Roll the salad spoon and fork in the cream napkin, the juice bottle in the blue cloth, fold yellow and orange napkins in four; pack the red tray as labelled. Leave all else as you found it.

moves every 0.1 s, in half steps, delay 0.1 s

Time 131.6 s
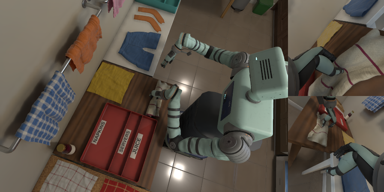C567 R556733408500600500420500440044t513511604i518567605m504568605e635726434 L536749353499600500595501470010t512477605i519455606m504454606e565734276

L501486498
L501486498
L501486498
hold
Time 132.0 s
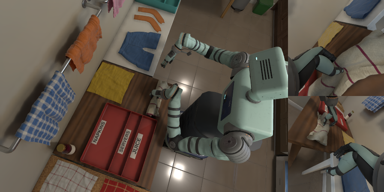C567 R556733408500600500420500440044t513511604i518567605m504568605e635726434 L535746353499600500595501469008t512475605i519456606m504454606e565733277

hold
hold
hold
hold
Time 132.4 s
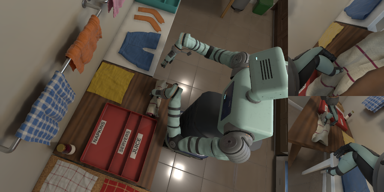C567 R556733408500600500420500440044t513511604i518567605m504568605e635726434 L535746353499600500595501469007t512474605i519456606m504454606e565733278

L501496496
hold
L502498497
hold
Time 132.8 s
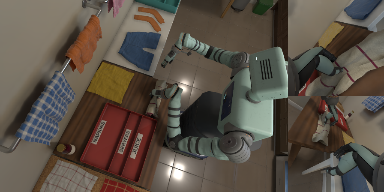C567 R556733408500600500420500440044t513511604i518567605m504568605e635726434 L535746353499600500595501469007t512474605i519456606m504454606e565733278

hold
L501488498
L501480498
L501478498
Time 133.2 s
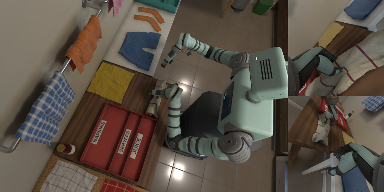C567 R556733408500600500420500440044t513511604i518567605m504568605e635726434 L535745353499600500595501470006t512474604i519456606m504454606e565733278

L501478498
L499476497e489490505
L499476497e483486503
L501478498e483486503
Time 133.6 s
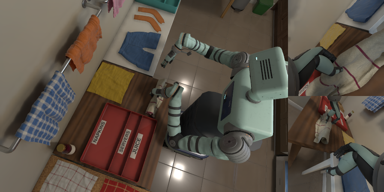C567 R556733408500600500420500440044t513511604i518567605m504568605e635726434 L535741353499600500595501470006t512473604i519456606m504454606e564732280

L501478498e486486503
L501476498e491488506
L501478498
hold
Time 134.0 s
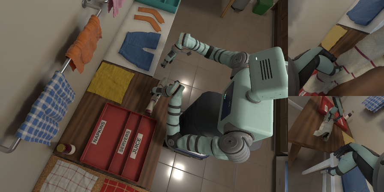C567 R556733408500600500420500440044t513511604i518567605m504568605e635726434 L535736353499600500595501469000t512470604i518458605m504457605e562729281

hold
hold
hold
hold
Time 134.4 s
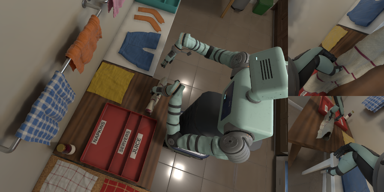C567 R556733408500600500420500440044t513511604i518567605m504568605e635726434 L535735353499600500595501469000t512470604i518458605m504457605e562729281

hold
hold
hold
hold
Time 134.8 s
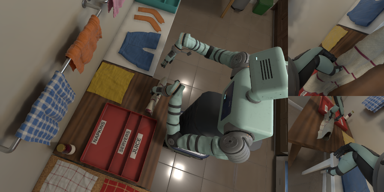C567 R556733408500600500420500440044t513511604i518567605m504568605e635726434 L535735353499600500595501470000t512470604i518458605m504457605e562729281

hold
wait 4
L497482498500498500500e484486502
L492470497e474476502
L492468497500498500500e481480507
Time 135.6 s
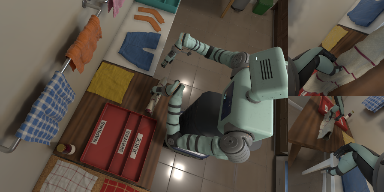C567 R556733408500600500420500440044t513511604i518567605m504568605e635726434 L535734353499600500595501470000t512470604i518458605m504457605e560728282

L492470494500496500500e490486508
L490476493e494490506
L488482492502498501500
L486488488
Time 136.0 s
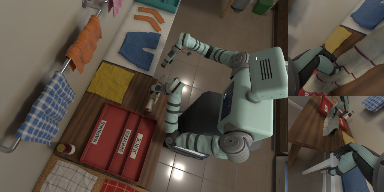C567 R556733408499600500420500440044t513511604i518567605m504568605e635726434 L532728352499600500596500472000t512470604i518458605m504457605e558725283

L483492482501498503500
L479492477501496506500
L477492473
L476494467502498504500
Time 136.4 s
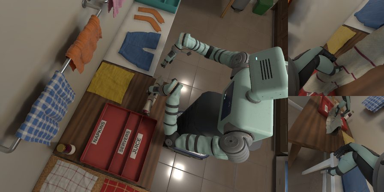C567 R556733408500600500420500440044t513511604i518567605m504568605e635726434 L528727349497600500597503474000t512470604i518458605m504457605e556724280

L473494461501498506500
L471494457
L469494456501500503500
L468494455501498506500
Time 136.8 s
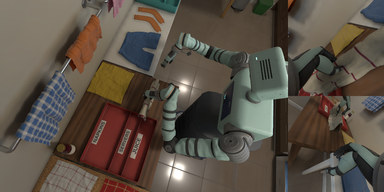C567 R556733408499600500420500440044t513511604i518567605m504568605e635726434 L522726342494600501597506475000t512470604i518458605m504457605e554723272

L467496452501498506500
L466496449502498504500
L468494447502498504500
L468494450501498506500
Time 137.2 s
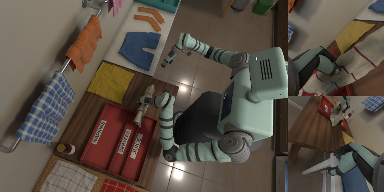C567 R556733408500600500420500440044t513511604i518567605m504568605e635726434 L514726332491600502597509476000t512470604i518458605m504457605e553722261

L470496451499498504500
L471496452499498504500
L473496454501498506500
L476496456
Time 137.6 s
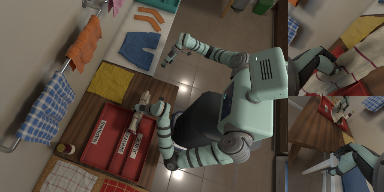C567 R556733408500600500420500440044t513511604i518567605m504568605e635726434 L506726320488599502597512477000t512470604i518458605m504457605e554721251

L477496459501498503500
L478498461501498506500
L479498462501500506500
L480498461501500506500
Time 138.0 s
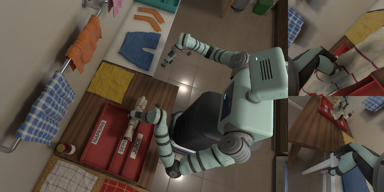C567 R556733408500600500420500440044t513511604i518567605m504568605e635726434 L500726311485599503596516479000t512470604i518458605m504457605e556719243

L480500461501498506500
L480500461501498506500
L480500461
L480500461501500506500
